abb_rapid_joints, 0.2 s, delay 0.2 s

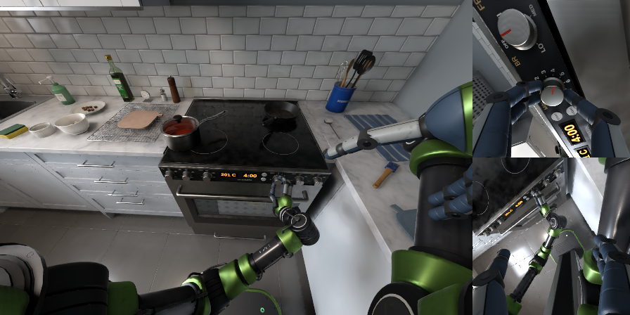R joints 32 95 141 -60 115 51, 266 -200 1254, 27 8 -96, -45 -87 -20, 126, tips 0 -75 146, 12 74 147, -12 74 147. L joints -60 18 96 -57 -98 28, 546 -161 863, 100 0 0, 0 52 -85, 32, tips 0 27 145, 12 -22 146, -12 -23 146. Torso joints 422. Camera 115 2 1431, 71 4 -70, 5 -100 0
T_ROB_R: MoveAbsJ [31.7,95.0,141.3,-60.0,114.8,50.8], vmax, fine, tool0;
T_ROB_R: g_MoveTo 126.1;
T_ROB_R: Set_thumb [0.0,-74.8,145.6];
T_ROB_R: Set_index [11.5,73.6,146.7];
T_ROB_R: Set_middle [-11.5,73.6,146.7];
T_ROB_L: MoveAbsJ [-60.0,18.4,95.7,-57.1,-98.0,27.8], vmax, fine, tool0;
T_ROB_L: g_MoveTo 31.9;
T_ROB_L: Set_thumb [0.0,26.8,145.2];
T_ROB_L: Set_index [11.5,-21.9,145.7];
T_ROB_L: Set_middle [-11.5,-22.5,145.6];
Set_torso [421.6];

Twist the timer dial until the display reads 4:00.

T_ROB_R: MoveAbsJ [31.2,95.0,141.2,-60.2,115.2,51.0], vmax, fine, tool0;
T_ROB_L: MoveAbsJ [-62.4,11.5,104.3,-61.0,-94.7,27.2], vmax, fine, tool0;
T_ROB_L: g_MoveTo 56.2;
T_ROB_L: Set_thumb [0.0,38.2,145.1];
T_ROB_L: Set_index [11.5,-35.2,146.8];
T_ROB_L: Set_middle [-11.5,-34.9,146.7];
